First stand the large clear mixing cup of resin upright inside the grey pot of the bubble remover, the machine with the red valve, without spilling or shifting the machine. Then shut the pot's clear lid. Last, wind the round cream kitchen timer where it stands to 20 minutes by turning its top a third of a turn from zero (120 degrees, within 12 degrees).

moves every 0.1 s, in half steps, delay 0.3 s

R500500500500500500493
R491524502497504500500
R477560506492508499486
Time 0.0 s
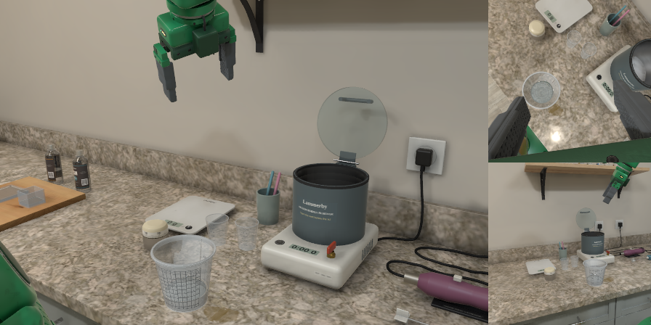C517 R480524437499583555586473543094e429470355

R467582506487510500500
R468586505487512500493
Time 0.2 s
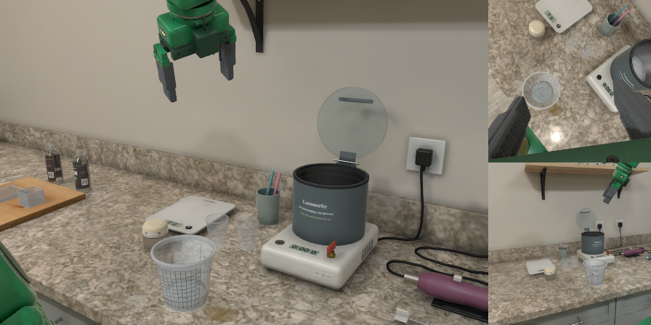C517 R480524437499584555586473543088e429470355

R467584506489512499500
R465586504487512500494
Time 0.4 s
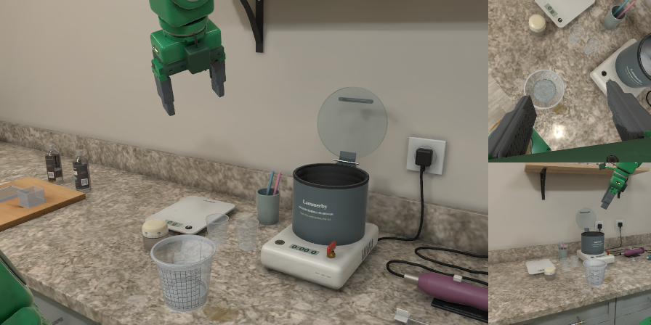C517 R477533438501586551588474541080e426473357

R465584504487514500500
R465584504487514500493
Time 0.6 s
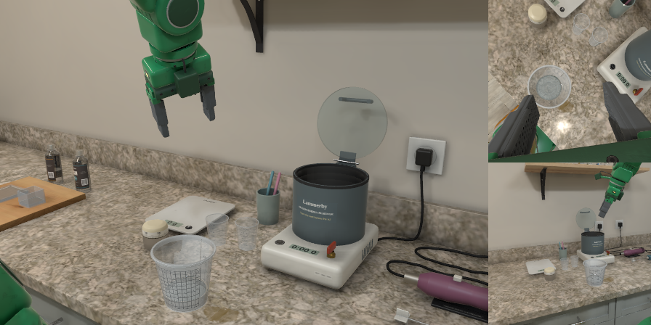C517 R473543439504588547589476538073e421477361

R465586504487512500500
R464584506487512500493
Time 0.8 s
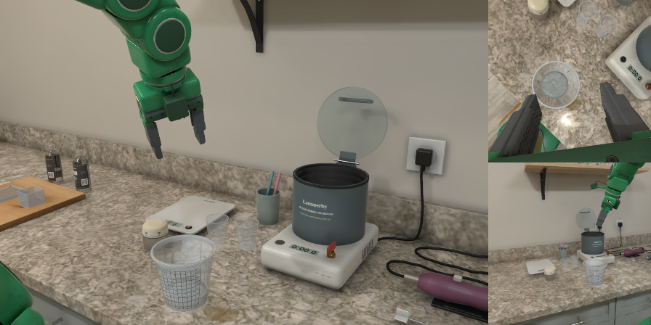C517 R469552439506590543591478534067e416482364

R464584506487512500500
R465584504486512498493
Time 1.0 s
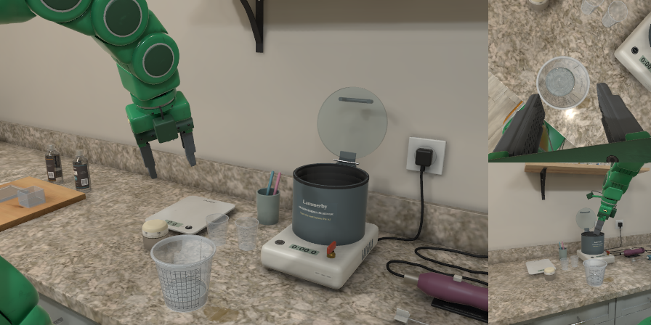C517 R466560440508592539593479531060e411487368

R467584506486512498500
R465584504489512499500e480540526
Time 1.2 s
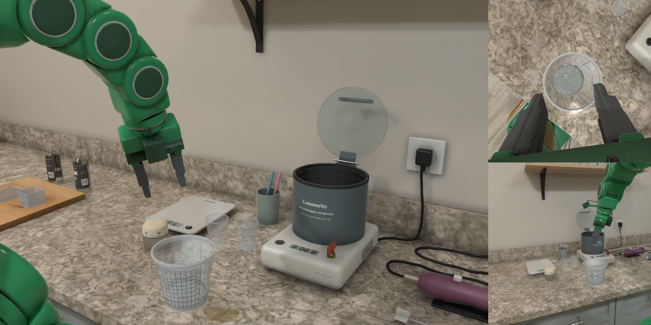C517 R461572440510594533594480527053e407493371

R474562503492508499500e495516514
R487526500
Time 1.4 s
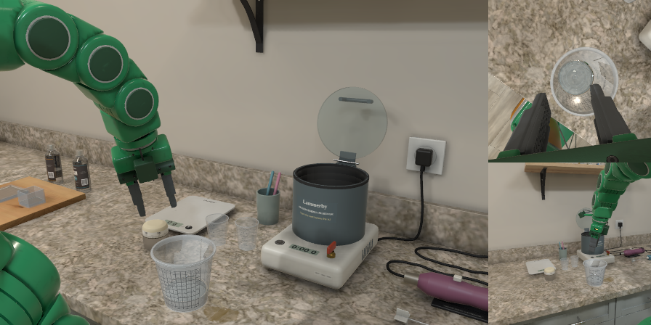C517 R458579441512595529595481525046e403499375

hold
hold
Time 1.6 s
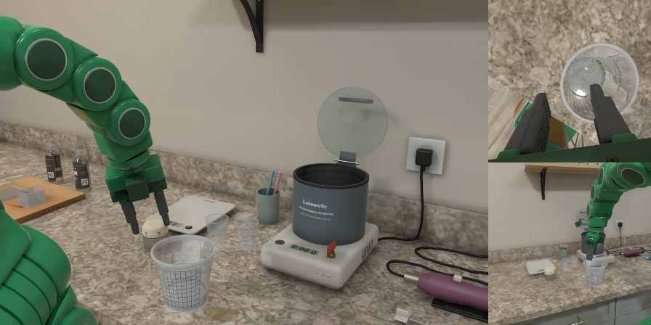C517 R454591442514596523596481520046e401504377

hold
hold
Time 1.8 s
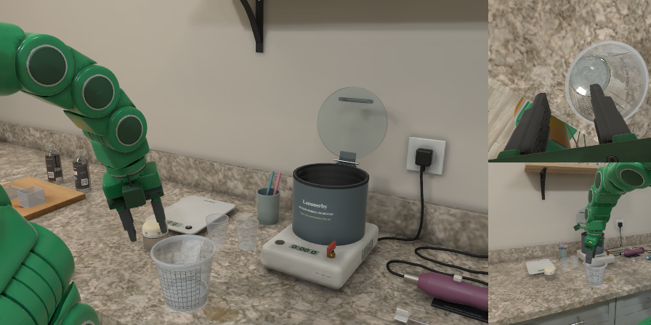C517 R453593442514596522596481520046e401505378

R502522499
R504548499500500500496
R506560501
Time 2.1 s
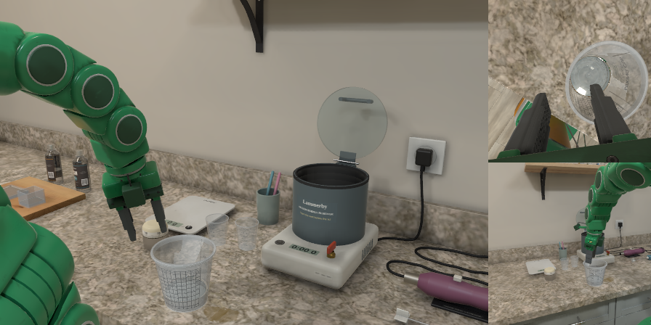C517 R453592442514596522596481520046e401504378

R510562503500500500490
R508550501
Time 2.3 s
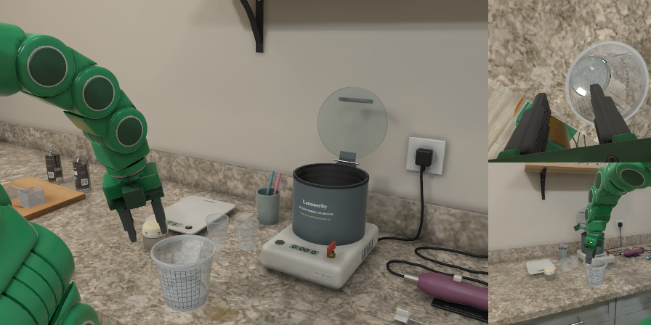C517 R453593442514596522596481520046e401505379

R506530501500500500500
R503514500
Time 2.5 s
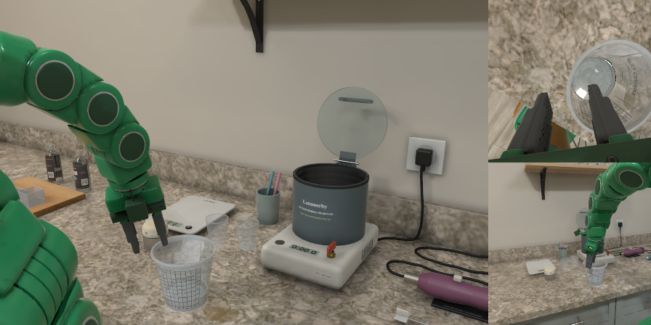C517 R454601442514596522596481520042e403505381

hold
R502502499
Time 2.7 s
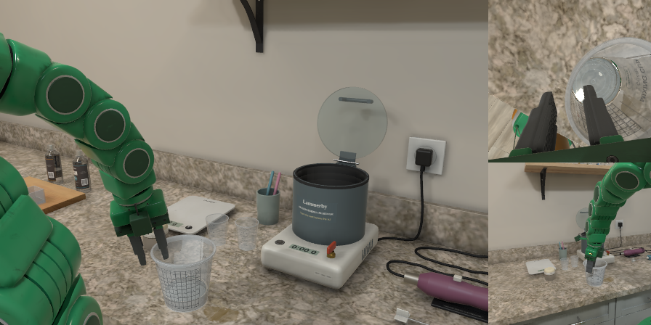C517 R455607442514597522596482520032e406506384

R502502499500500500468
hold
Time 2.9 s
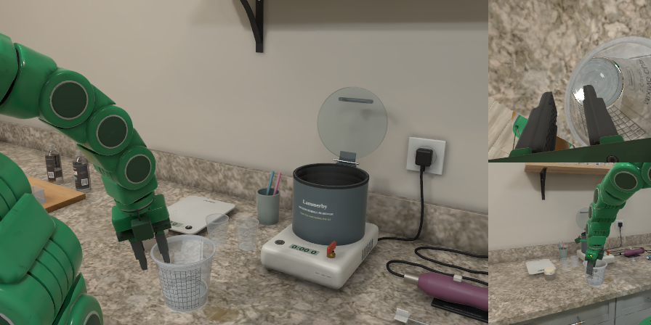C517 R455608442514597522596482520032e407506385

hold
hold
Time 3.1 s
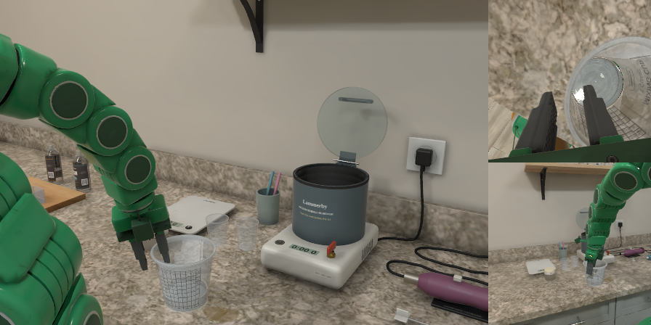C517 R455609442514597522596481520032e407506385

hold
hold
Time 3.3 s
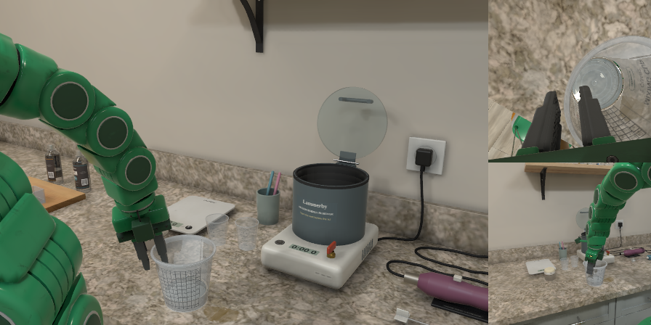C517 R455609442514597522596482520016e407506385

hold
hold
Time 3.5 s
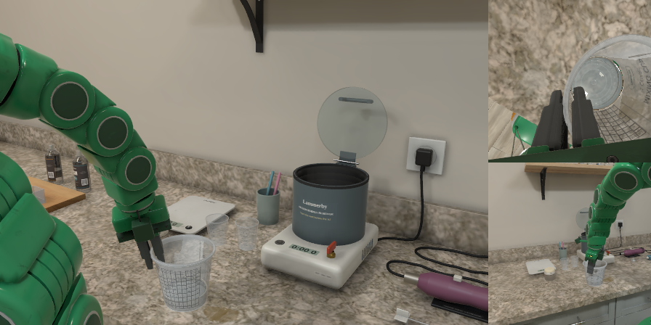C517 R455609442514597522596482520011e407506385

R501466502
R504434502
R519426511e511466489
R538428523e533454507
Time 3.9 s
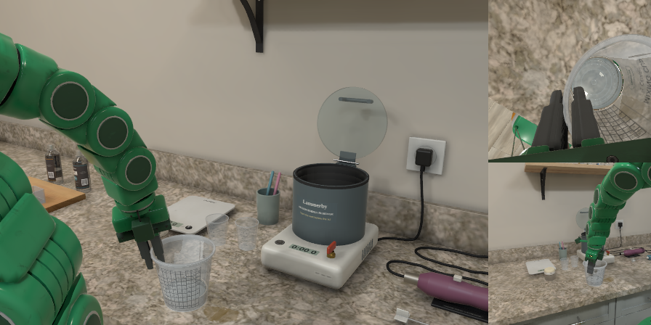C517 R455608442514597522596482520011e407506385

R553432529500498500500e555448518
R561432536502496499500e573440519
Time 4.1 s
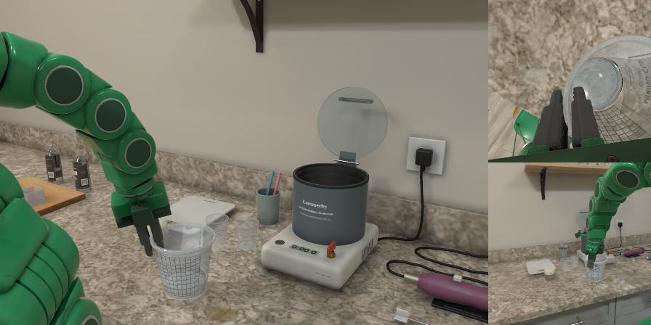C517 R456600442514597522596482520011e405505383

R569430540e576444522
R573428542502498499500
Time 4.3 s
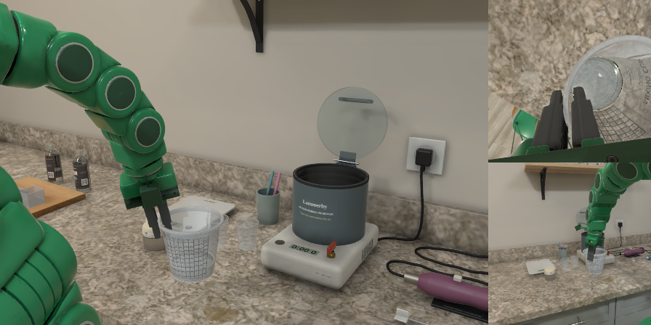C517 R461592445513597522596482521011e409500384

R575426541502496499500
R572426540
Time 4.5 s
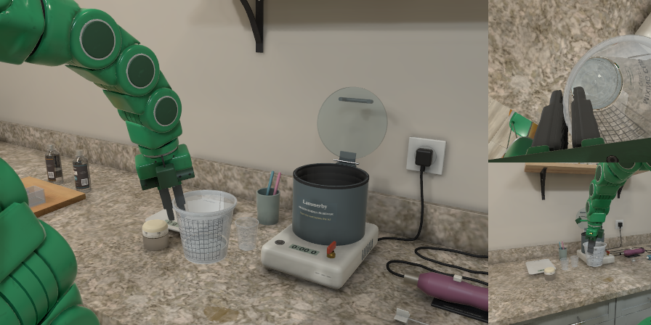C517 R467585449513597522596483522011e416493386

R573426545502498496500
R573430542500496497500
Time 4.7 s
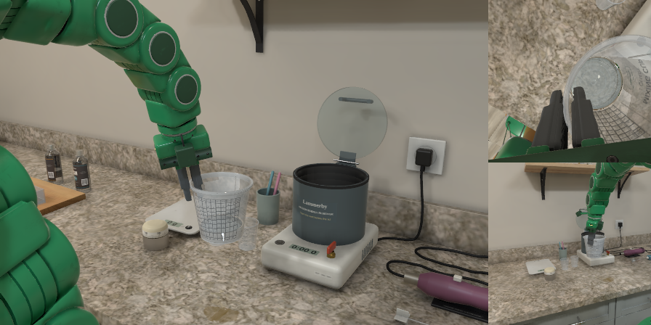C517 R475577454512597522596483523011e424489389

R576434545
R576442545503498500500
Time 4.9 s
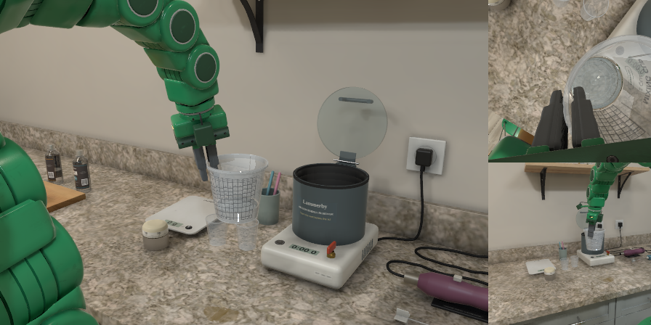C517 R481570457512597522596483524011e430485393

R583460547502496499500
R587474549502496499500
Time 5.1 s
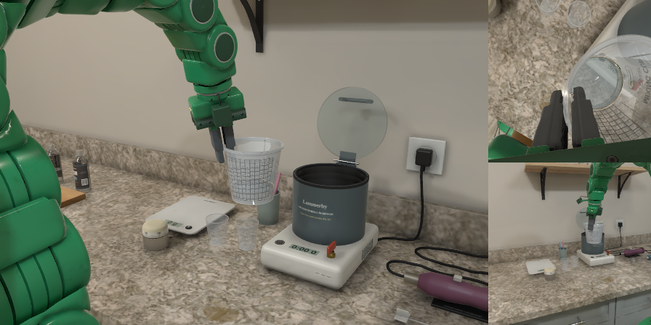C517 R489563462512597522595482525011e437482397

R590488554503496498500
R596498555503496498500
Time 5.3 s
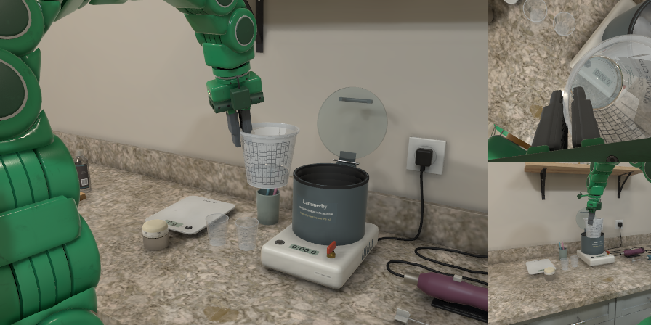C517 R500555468511597522595483526011e445480401

R596506555502496499500
R594506556502496499500
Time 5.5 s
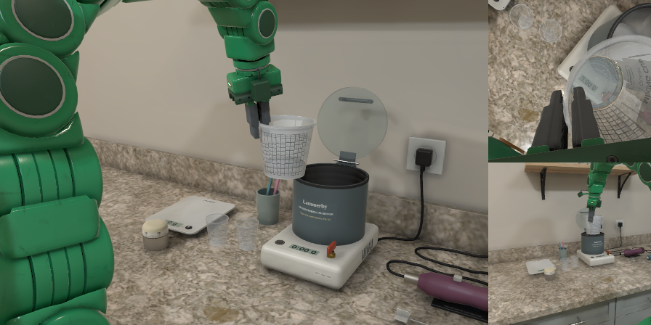C517 R509553474511597522594483528011e455480405

R581510548
R561506536503498498500
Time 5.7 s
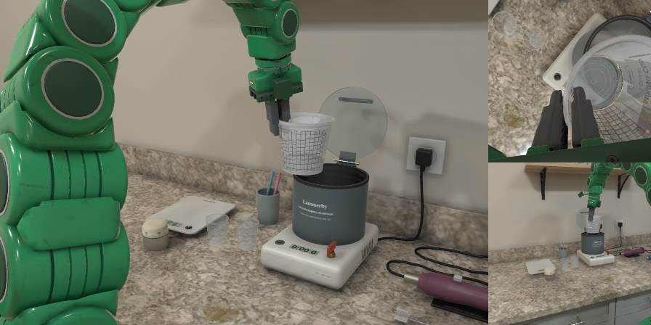C517 R520553480511597523594483529011e466481411

R536502520
R515498506
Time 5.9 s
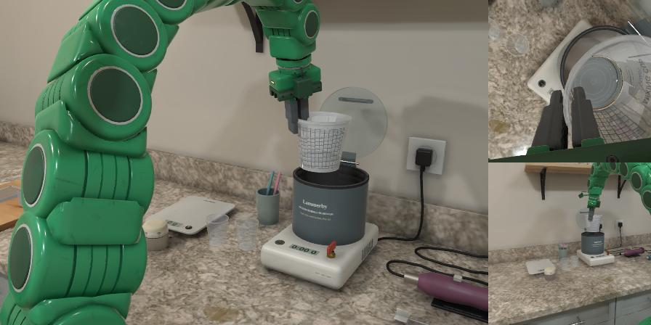C517 R529554485510597522594483531011e477484416

R504498502
hold
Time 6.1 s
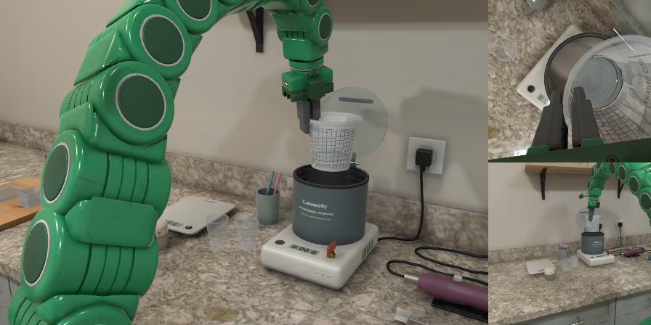C517 R535555489511597523593482531011e484487419

R500502500
R503524500
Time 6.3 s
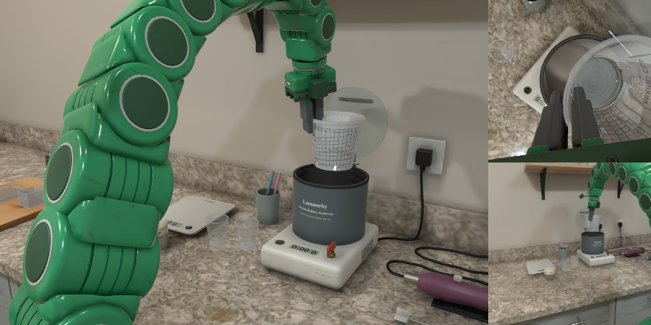C517 R536555489511597524593482531011e485487420

R507558499
R506578501
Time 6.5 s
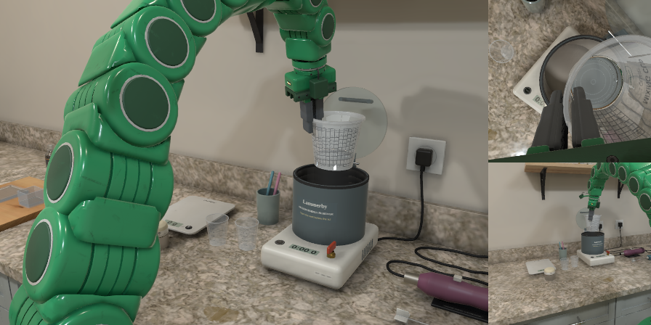C517 R536555489511597524593482531011e485487420

R501584502
R499586498e493532521
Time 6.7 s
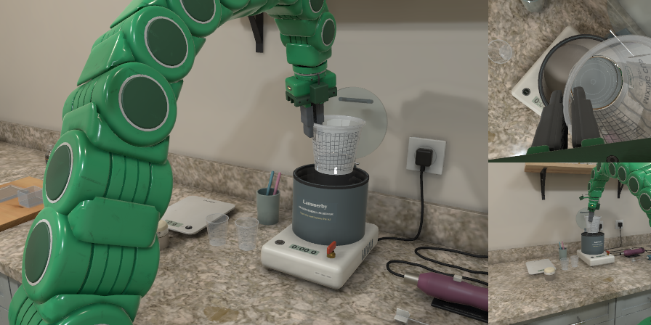C517 R536560489511596524593482531011e485488420

R500584500
R502574499
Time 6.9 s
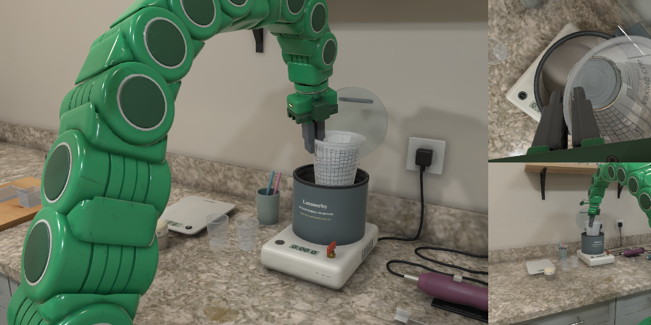C517 R537569489511597524593482531011e486490421

R498560501
R500542500
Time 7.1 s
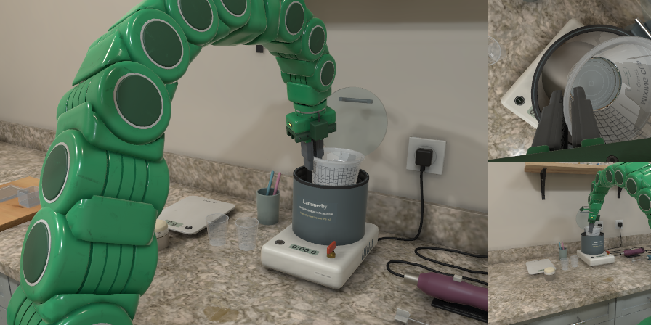C517 R537579489511597524593482531011e485494423

R498526501500500500510
R497512500500500500506
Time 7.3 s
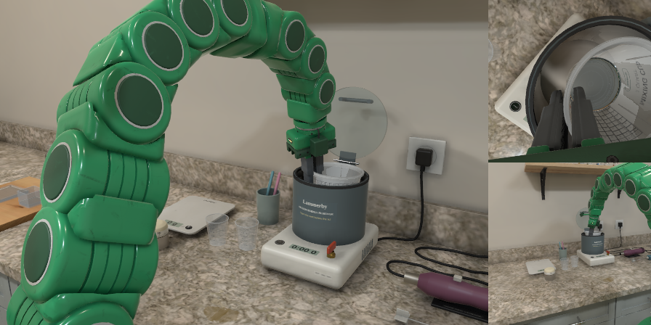C517 R537587489511597524593482531011e486497425

hold
hold
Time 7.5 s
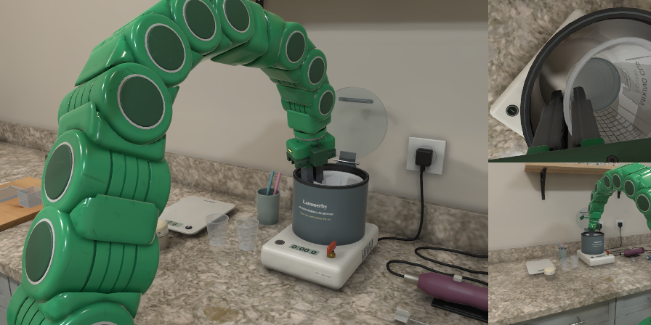C517 R537591489511597524593482531011e486499427

hold
hold
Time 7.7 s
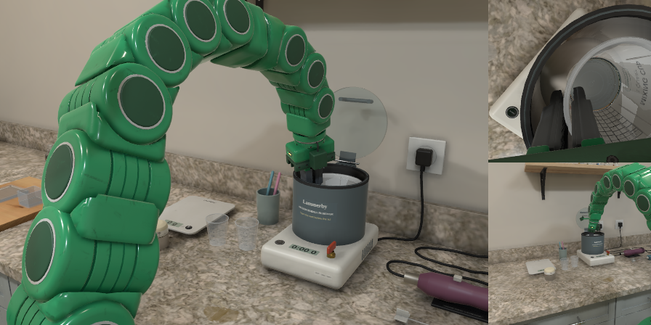C517 R537592489511597524593482531011e486500427

hold
hold
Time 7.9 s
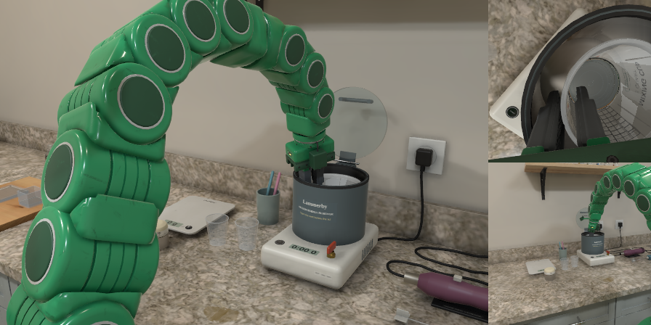C517 R537592489511597524593482531017e486500427

R497468492
R495436487
R497426487500498497500
R505426496502494493509
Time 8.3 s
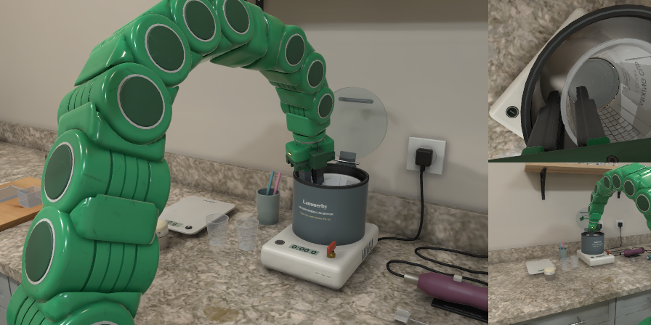C517 R537592489511597524593482531017e486500427

R518426514505486486500
R533428530507480479508
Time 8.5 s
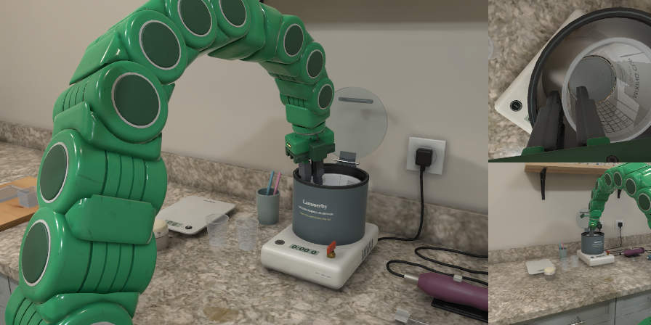C517 R536585488511597524593482531017e485497424

R542426541509476475500
R543424542509474475507
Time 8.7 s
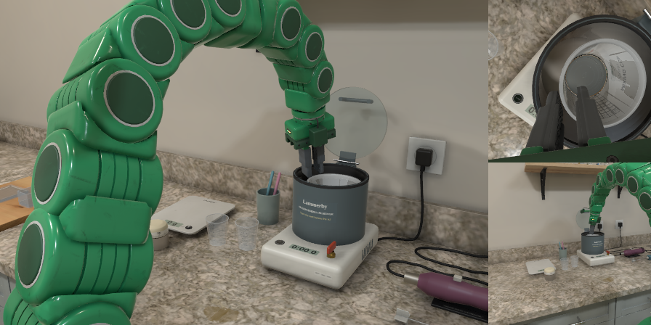C517 R536579487513596524593480532019e483493422

R543426542509474475500
R543424542510474474507
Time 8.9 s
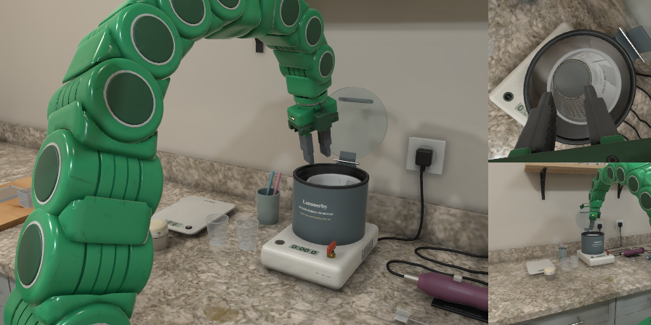C517 R540569490518594528587471539034e483491421

R543426542509474473500
R542428544510476474508
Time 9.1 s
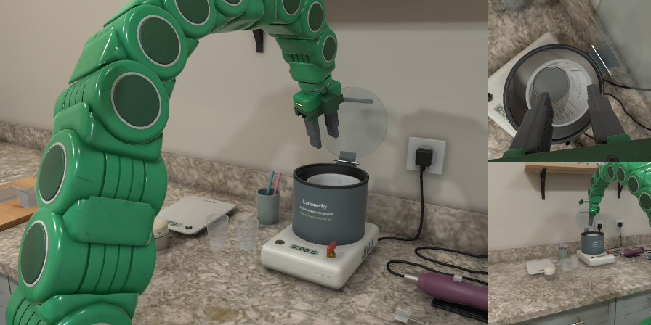C517 R544563494523592532582464545040e484490421

R542426544512476473500
R540430542510476474500
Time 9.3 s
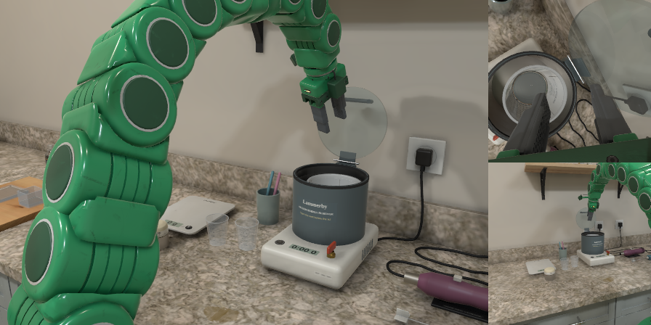C517 R550552500529588539571453552048e486489421

R535456539510480480500
R530494535507486487500
